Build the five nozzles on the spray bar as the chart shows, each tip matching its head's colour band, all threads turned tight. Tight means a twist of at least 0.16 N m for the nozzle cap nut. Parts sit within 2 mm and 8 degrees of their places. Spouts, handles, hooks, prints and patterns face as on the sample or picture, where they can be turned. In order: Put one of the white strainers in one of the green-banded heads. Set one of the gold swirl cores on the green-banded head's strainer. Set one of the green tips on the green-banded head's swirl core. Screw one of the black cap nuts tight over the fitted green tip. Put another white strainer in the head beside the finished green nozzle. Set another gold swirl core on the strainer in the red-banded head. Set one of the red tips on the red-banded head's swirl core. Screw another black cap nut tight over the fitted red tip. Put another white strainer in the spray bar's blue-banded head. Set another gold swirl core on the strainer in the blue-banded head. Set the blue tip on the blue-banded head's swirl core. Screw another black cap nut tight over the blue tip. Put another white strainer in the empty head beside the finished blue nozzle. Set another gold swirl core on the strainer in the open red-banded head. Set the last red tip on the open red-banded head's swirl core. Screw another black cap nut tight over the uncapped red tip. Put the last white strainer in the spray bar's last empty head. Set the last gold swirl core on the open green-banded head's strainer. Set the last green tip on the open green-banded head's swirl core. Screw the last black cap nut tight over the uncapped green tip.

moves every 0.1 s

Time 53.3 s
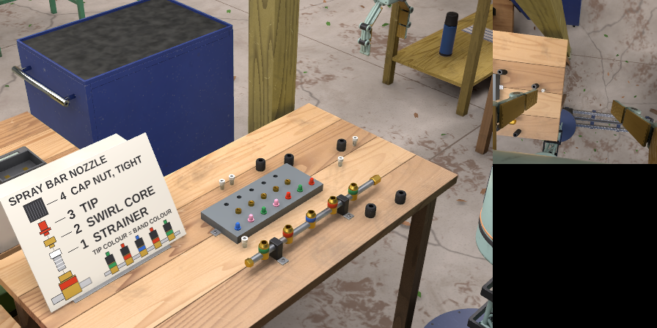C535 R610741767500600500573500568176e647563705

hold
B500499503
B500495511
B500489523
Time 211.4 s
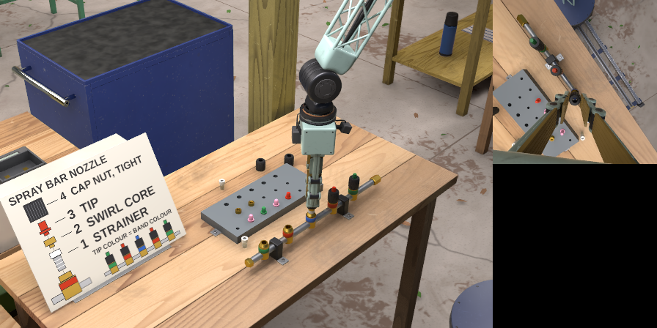C535 R544779617500600500501500400029e607595631

R500511500
R500510500
R500508500
R500506500
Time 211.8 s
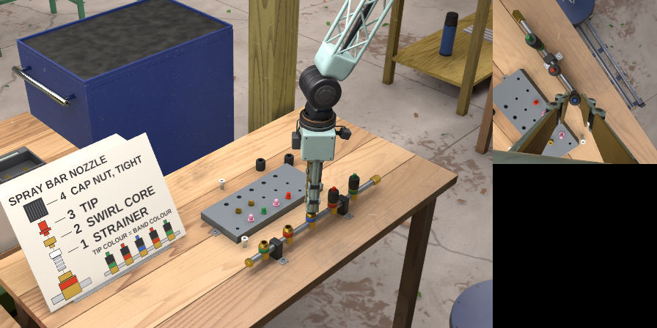C535 R544783617500600500501500400029e605598630

R500504500
R500503500
hold
hold
R500502500500515500500
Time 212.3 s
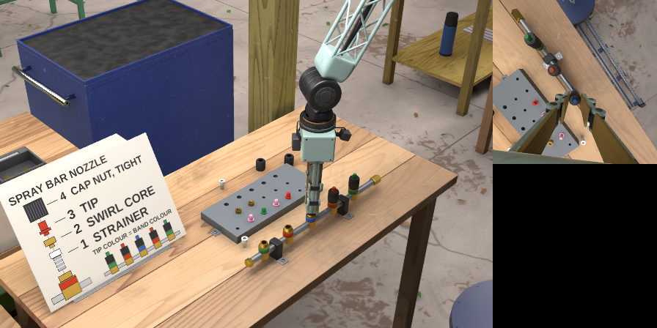C535 R544784617500600500501500400029e605599630

R500502500500531500500
R500502500500539500500
R500502500500540500500
R500502500500541500500
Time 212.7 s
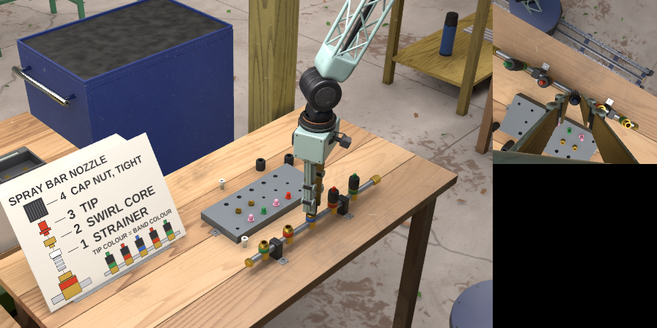C535 R544784617500600500452500413029e605599630

R500502500500541500500
R500502500500541500500
R500502500500542500500
R500502500500542500500
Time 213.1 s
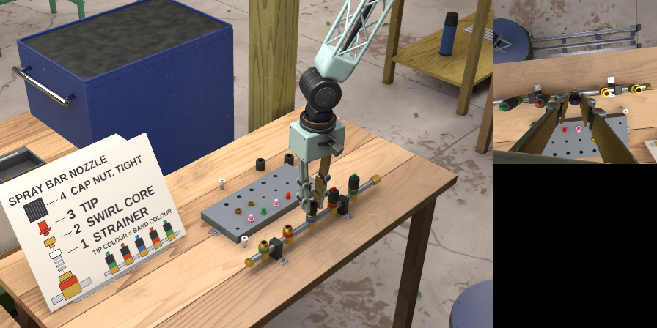C535 R544784617500600500410500457029e605599630

R500502500500541500500
R500502500500541500500
R500502500500541500500
R500502500500541500500
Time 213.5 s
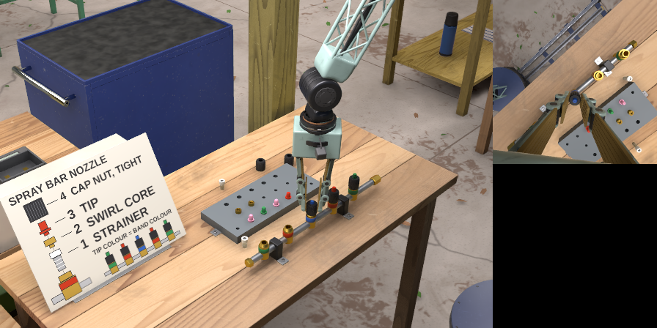C535 R544784617500600500401500516029e604599630

R500502500500541500500
R500502500500541500500
R500502500500542500500
R500502500500542500500
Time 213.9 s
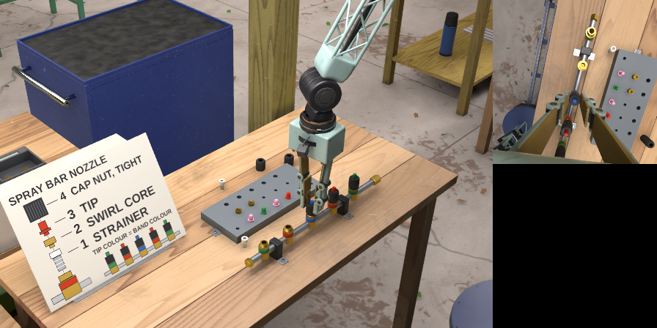C535 R544784617500600500429500570029e604599630

R500502500500541500500
R500502500500541500500
R500502500500541500500
R500502500500541500500
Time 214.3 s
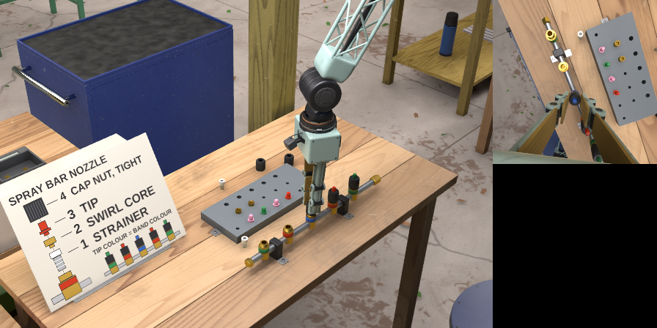C535 R544784617500600500481500598029e604599630

R500502500500541500500
R500502500500542500500
R500502500500542500500
R500501500500541500500
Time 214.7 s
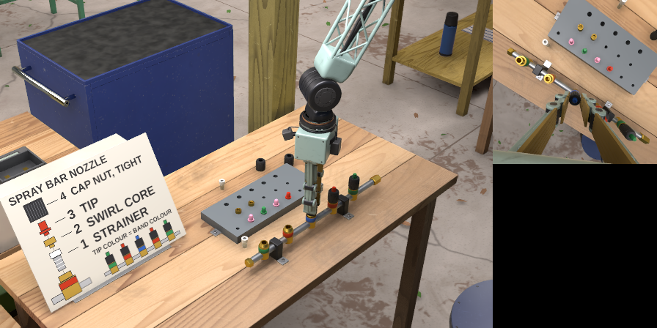C535 R544784617500600500541500591029e604599630

R500501500500541500500
R500501500500542500500
R500501500500541500500
R500501500500541500500
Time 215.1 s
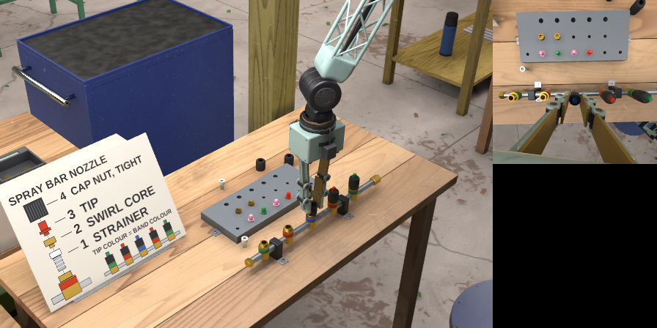C535 R544784617500600500586500551029e604599630

R500501500500541500500
R500501500500541500500
R500501500500541500500
R500501500500541500500
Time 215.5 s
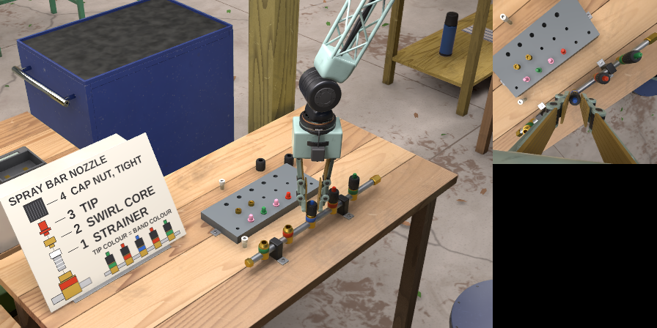C535 R544784617500600500600500492029e604599630

R500501500500541500500
R500501500500541500500
R500501500500541500500
R500501500500541500500
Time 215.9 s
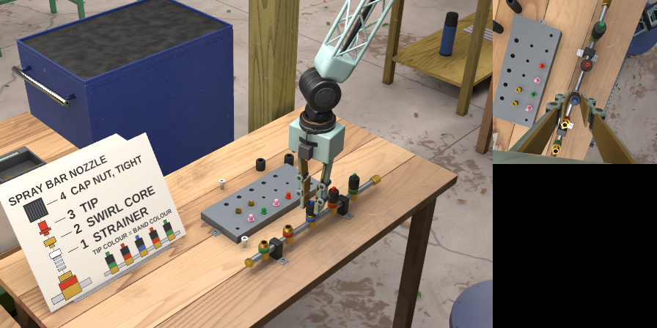C535 R544784617500600500577500437029e604599630

R500501500500538500500
R500501500500533500500
R500501500500522500500
R500501500500509500500
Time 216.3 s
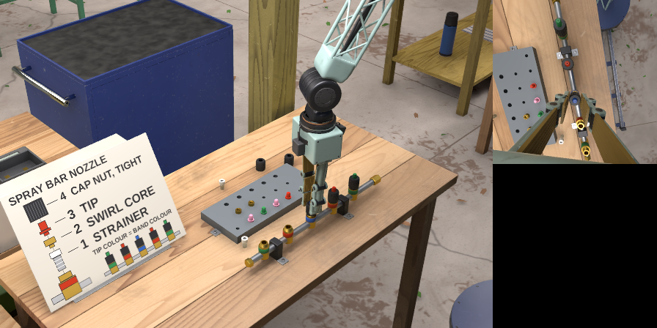C535 R544784617500600500540500408029e604599630

hold
hold
R500501500500500500510
hold
hold
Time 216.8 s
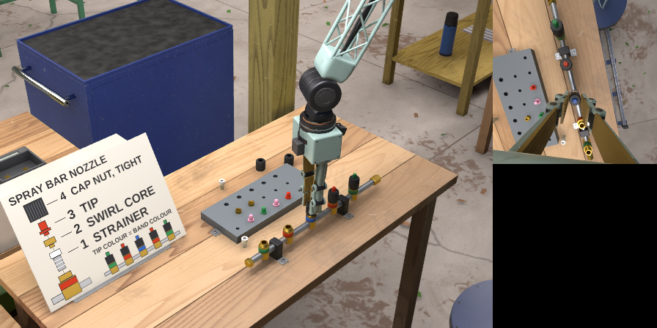C535 R544784617500600500539500408033e604599630

hold
R500500500500494500500
R500500500500479500500
R500500500500466500500
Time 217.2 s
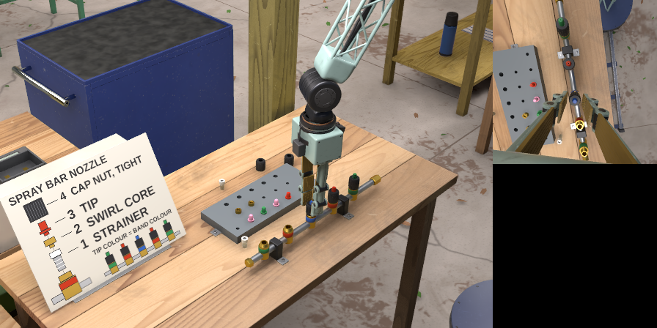C535 R544785617500600500551500414039e604599630

R500500500500461500500
R500500500500460500500
R500500500500460500500
R500500500500460500500
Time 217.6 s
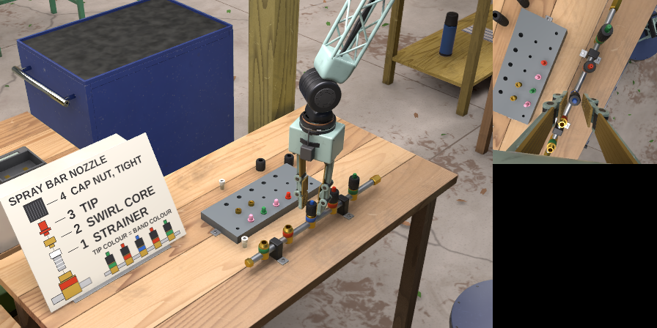C535 R544785617500600500590500457039e604599630

R500500500500460500500
R500500500500459500500
R500500500500460500500
R500500500500460500500
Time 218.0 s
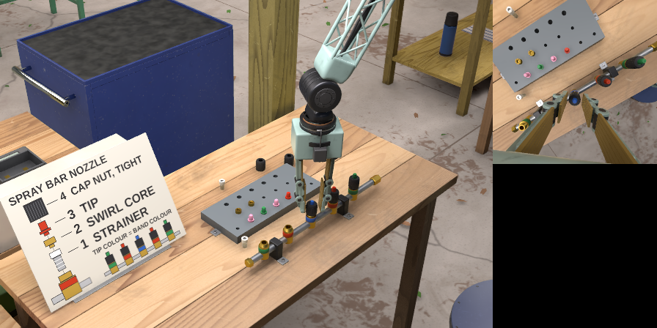C535 R544785617500600500599500516039e604599630

R500500500500460500500
R500500500500460500500
R500500500500460500500
R500500500500460500500
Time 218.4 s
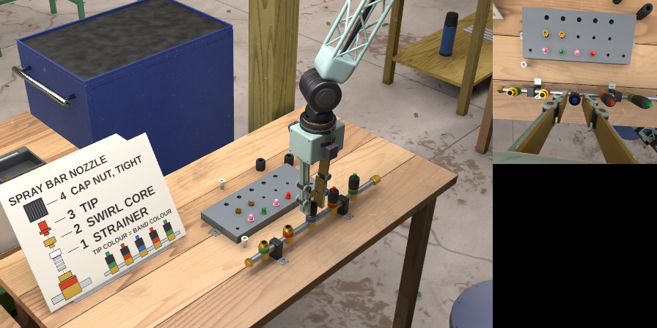C535 R544785617500600500572500569039e604599630

R499500500500459500500
R499500500500460500500
R500500500500460500500
R501500500500460500500
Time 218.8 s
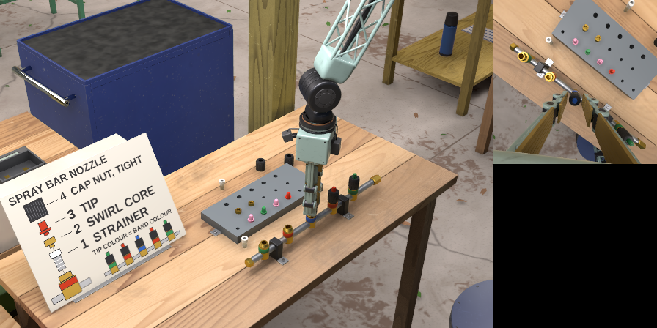C535 R544785617500600500520500598039e604599630

R500500500500460500500
R500500500500460500500
R500500500500459500500
R500500500500459500500
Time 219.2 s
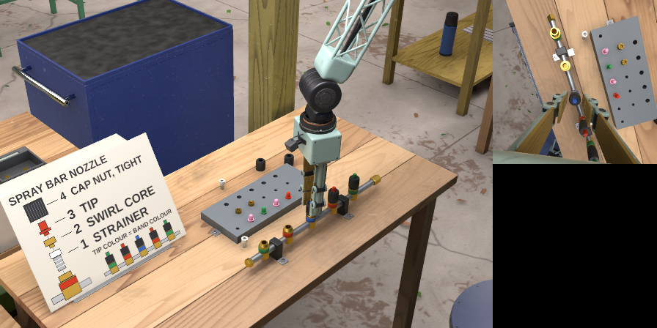C535 R544785617500600500460500592039e604599630

R500500500500460500500
R500500500500460500500
R500500500500460500500
R500500500500460500500
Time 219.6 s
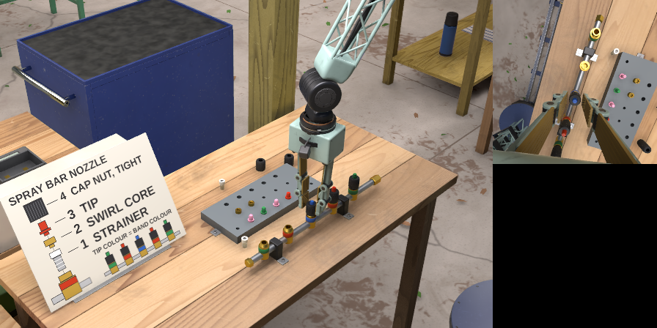C535 R544785617500600500415500553039e604599630

R500500500500460500500
R500500500500460500500
R500500500500460500500
R500500500500462500500
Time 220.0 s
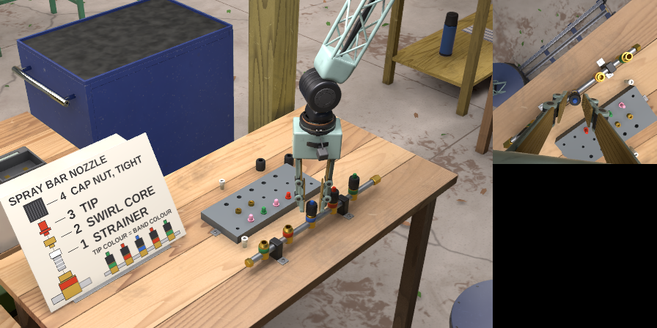C535 R544785617500600500400500495039e604599630

R500500500500466500481
R500500500500477500500
R500500500500490500500
hold
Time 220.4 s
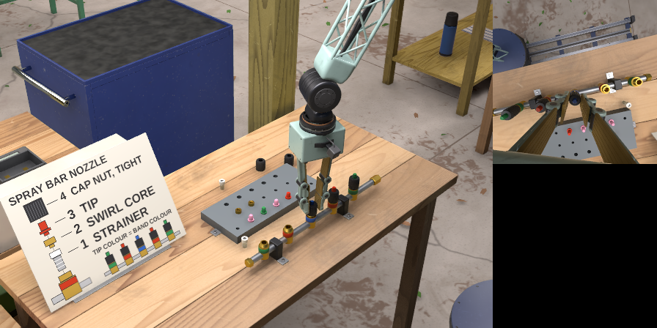C535 R544785617500600500408500461030e604599630

R500500500500501500500
R500500500500512500500
R500500500500527500500
R500500500500537500500
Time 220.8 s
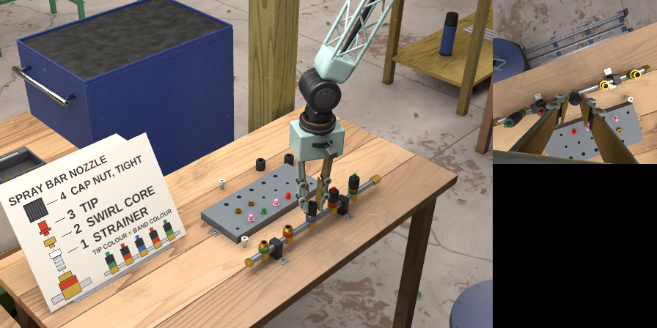C535 R544785617500600500402500479029e604599630

R500500500500540500500
R500500500500540500500
R500500500500541500500
R500500500500541500500
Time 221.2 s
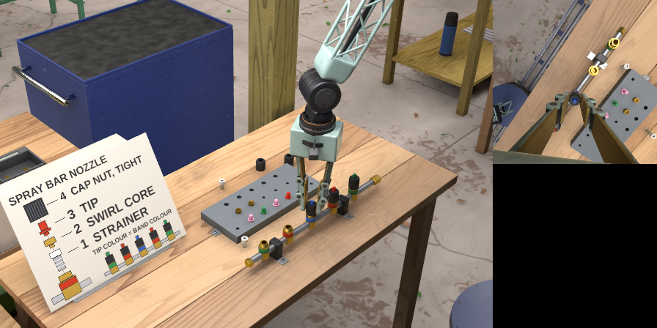C535 R544785617500600500408500538029e604599630

R500500500500540500500
R500500500500540500500
R500500500500540500500
R500500500500540500500
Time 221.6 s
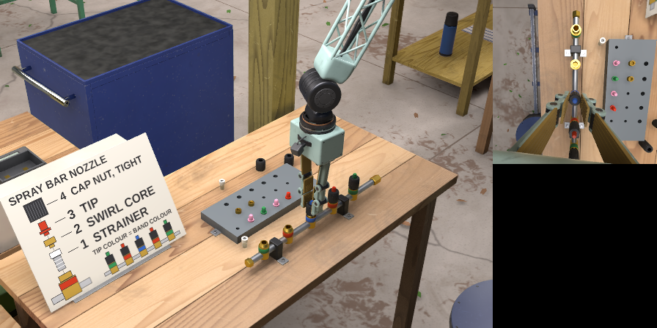C535 R544785617500600500446500584029e604599630

R500500500500540500500
R500500500500541500500
R500500500500541500500
R500500500500540500500
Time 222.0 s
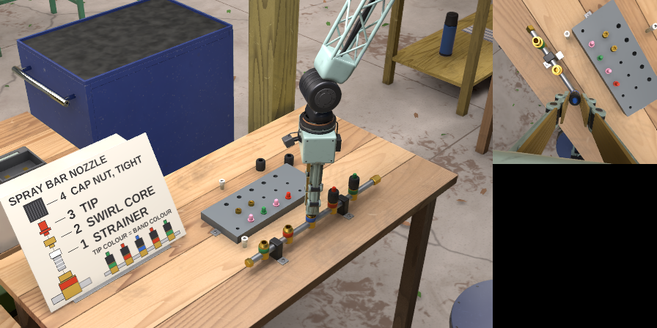C535 R544785617500600500503500600029e604599630

R500500500500540500500
R500500500500540500500
R500500500500540500500
R500500500500540500500
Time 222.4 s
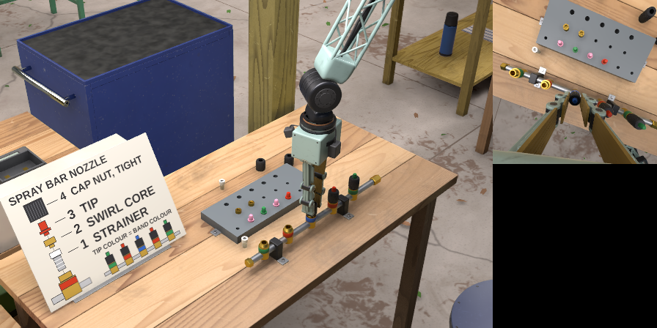C535 R544785617500600500559500580029e604599630

R500500500500541500500
R500500500500541500500
R500500500500540500500
R500500500500540499500
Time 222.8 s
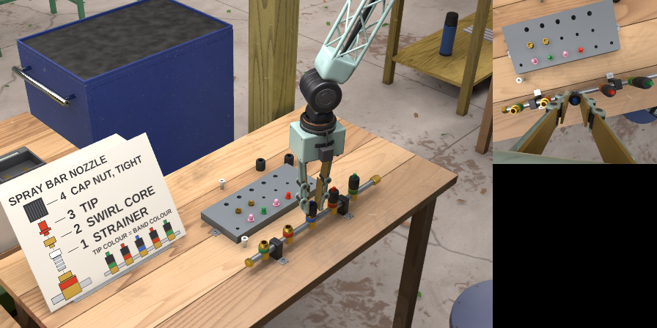C535 R544785617500600500595500532029e604599630

R500500500500540499500
R500500500500540500500
R500500500500540500500
R500500500500540500500
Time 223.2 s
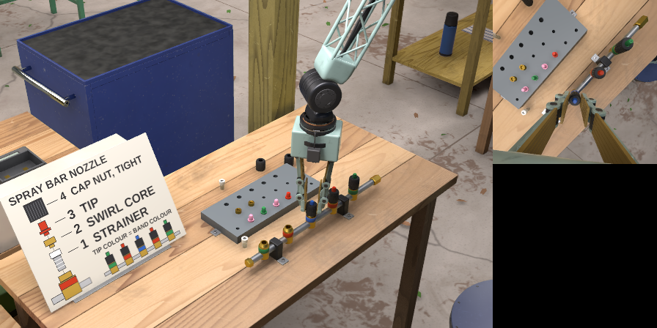C535 R544785617500600500596500472029e604600630

R500500500500540500500
R500500500500541500500
R500500500500540500500
R500500500500537500500
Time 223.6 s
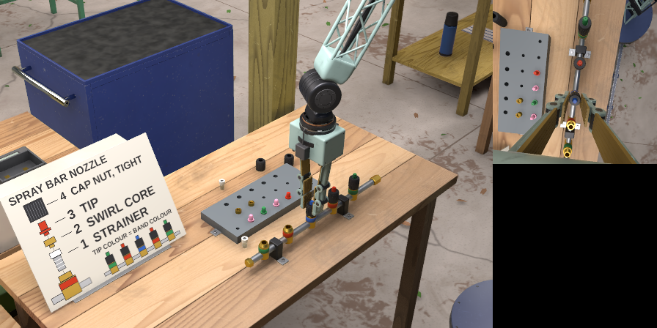C535 R544785617500600500564500423029e604600630

R500500500500531500500
R500500500500518500500
hold
hold
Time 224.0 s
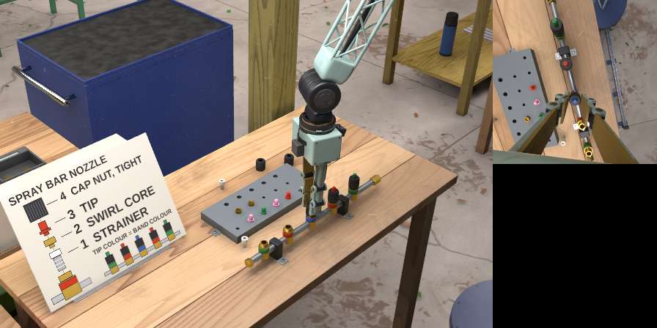C535 R544785617500600500539500408029e604600630

R500500500500500500510
hold
hold
hold
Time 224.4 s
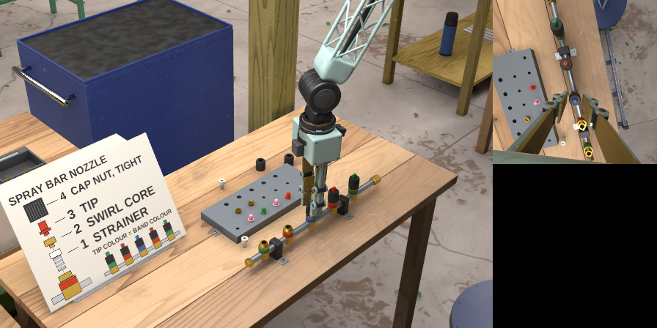C535 R544785617500600500538500408039e604600630

hold
R500500500500490500500
R500500500500474500500
R500500500500464500500
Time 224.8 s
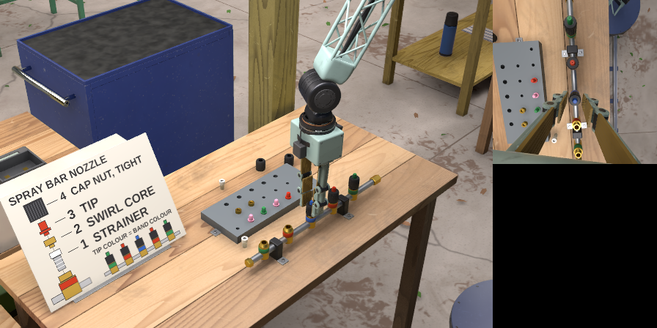C535 R544785617500600500560500420039e604600630

R500500500500461500500
R500500500500460500500
R500500500500459500500
R500500500500460500500
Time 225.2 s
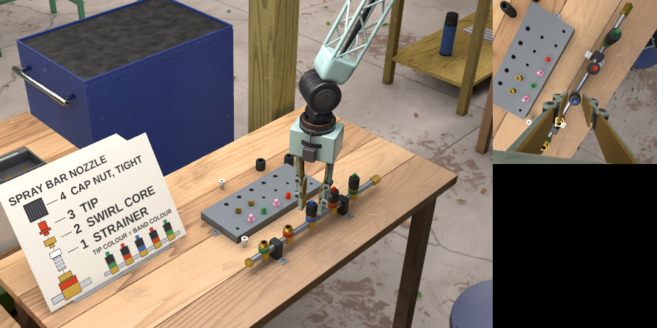C535 R544785617500600500595500468039e604600630

R500500500500460500500
R500500500500460500500
R500500500500459500500
R500500500500459500500
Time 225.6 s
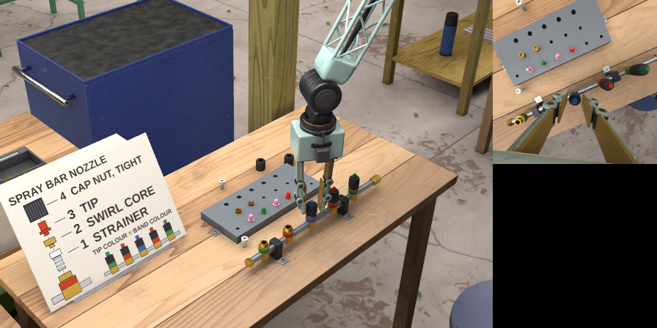C535 R544785617500600500596500528039e604600630

R500500500500460500500
R500499500500460500500
R500499500500460500500
R500500500500460499500
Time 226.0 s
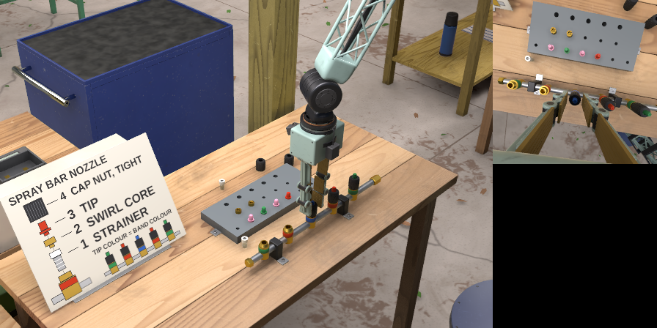C535 R544785617500600500563500578039e604599630

R500501500500460499500
R500500500500460500500
R500500500500460500500
R500500500500460500500
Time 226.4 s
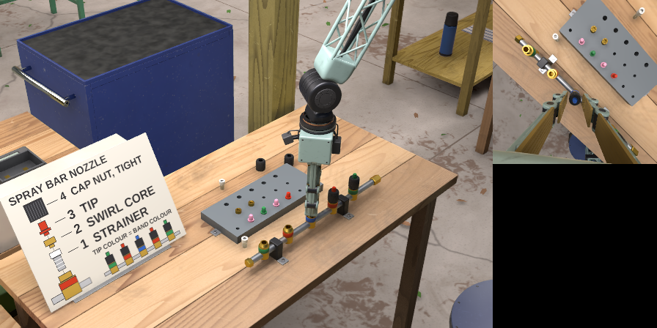C535 R544785617500600500508500600039e604600630

R500501500500460500500
R500500500500460500500
R500499500500460500500
R500500500500460500500
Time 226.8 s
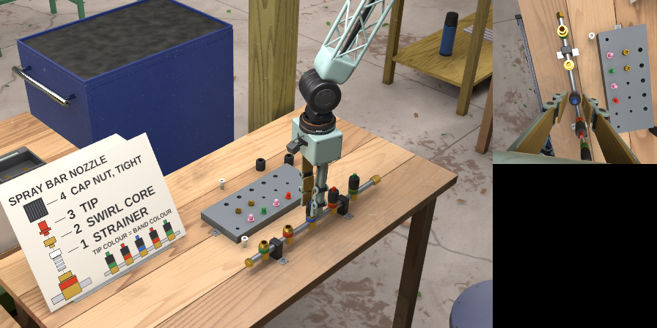C535 R544785617500600500450500586039e604600630

R500500500500460500500
R500500500500459500500
R500500500500460500500
R500500500500460500500
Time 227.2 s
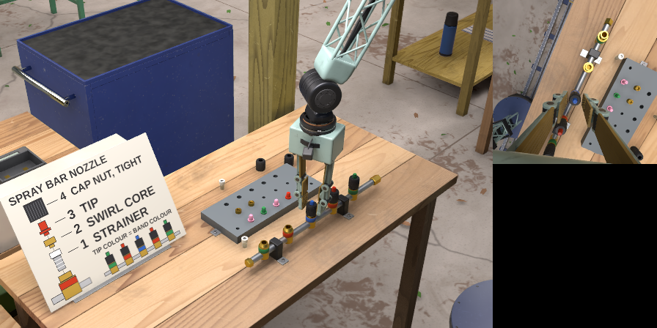C535 R544785617500600500410500543039e604600630

R500500500500460500500
R500500500500459500500
R500500500500460500500
R500500500500463500500
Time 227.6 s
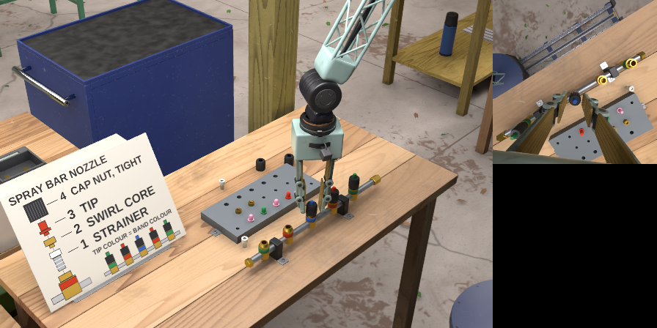C535 R544785617500600500401500484039e604600630

R500500500500469500500
R500500500500481500500
hold
hold
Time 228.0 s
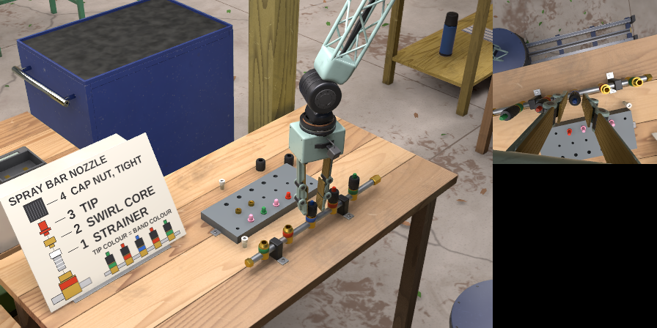C535 R544785617500600500408500461040e604600630

R500499500500501500481
hold
R500500500
hold
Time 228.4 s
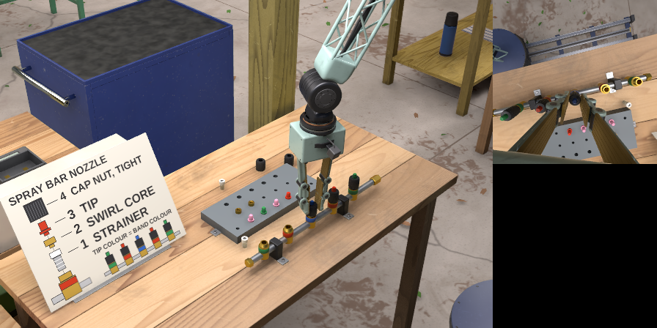C535 R544785617500600500408500462029e604599630

hold
hold
R500500500500502500500
R500501500500516500500
R500501500500531500500
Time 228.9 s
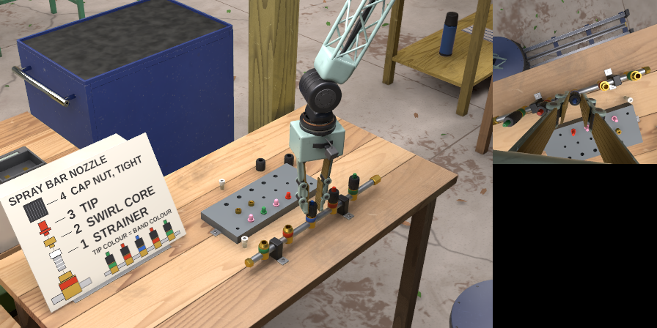C535 R544785617500600500403500477029e604600630

R500501500500538500500
R500501500500540500500
R500501500500540500500
R500501500500540500500
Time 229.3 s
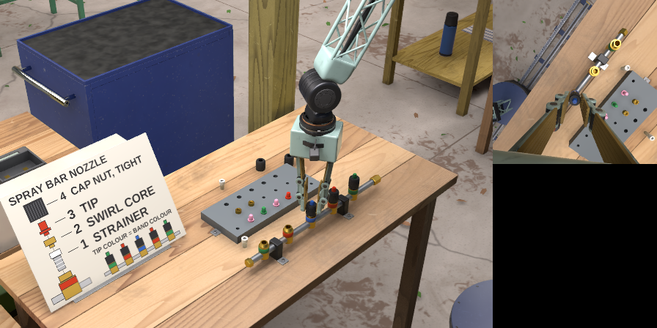C535 R544785617500600500406500535029e604600630

R500501500500540500500
R500501500500541500500
R500501500500541500500
R500501500500540500500
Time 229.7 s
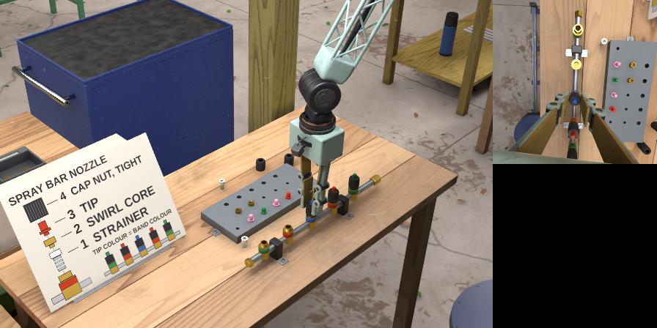C535 R544785617500600500443500582029e604600630

R500501500500540500500
R500501500500540500500
R500501500500540500500
R500501500500540500500
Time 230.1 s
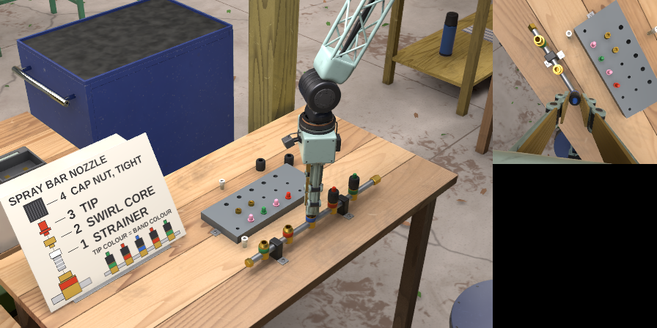C535 R544785617500600500500500600029e604600630

R500501500500540500500
R500501500500540500500
R500501500500540500500
R500501500500540500500
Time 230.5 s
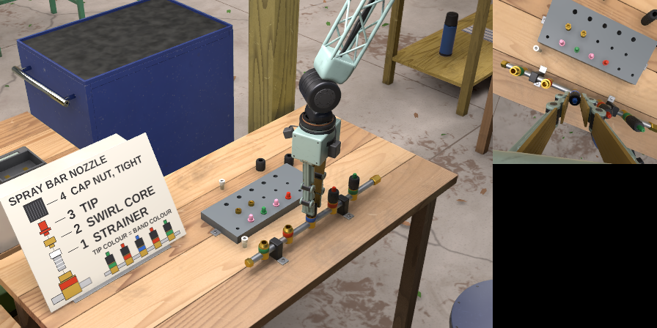C535 R544785617500600500557500582029e604600630

R500501500500540500500
R500501500500541500500
R500501500500540500500
R500501500500540500500
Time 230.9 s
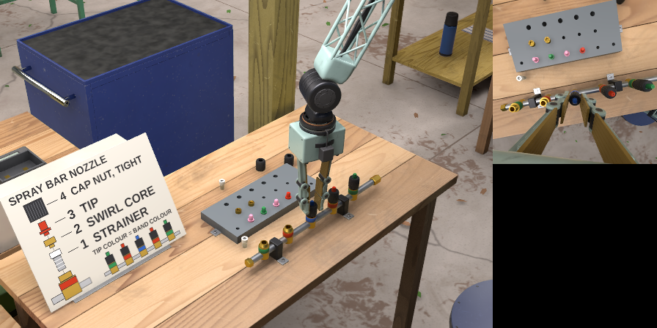C535 R544785617500600500594500535029e604600630

R500501500500540500500
R500501500500540500500
R500501500500541500500
R500501500500541500500
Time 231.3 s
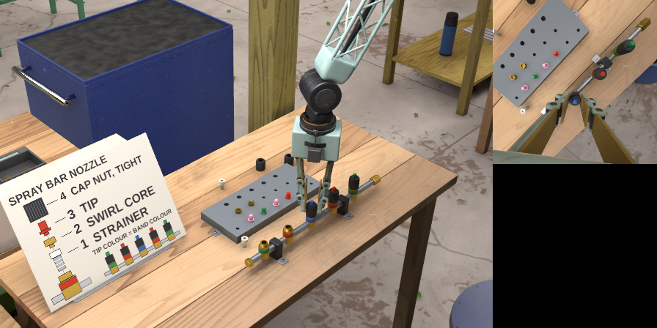C535 R544785617500600500597500475029e604600630

R500501500500540500500
R500501500500540500500
R500501500500540500500
R500501500500539500500
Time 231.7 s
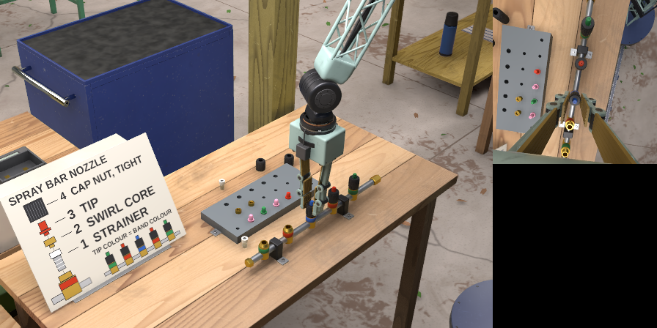C535 R544785617500600500566500425029e604600630

R500501500500536500500
R500501500500527500500
R500501500500513500500
hold
